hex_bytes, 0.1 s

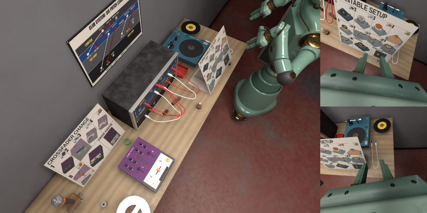R 648 958 1214, -59 78 19, 32 1 95, 36. L 587 996 980, -59 78 19, 33 1 95, 36. Base. Camera 1298, 0 89 46, 100 0 0

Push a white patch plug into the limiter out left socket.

800800800800800800ACC800800800800800800ACB7E1766811
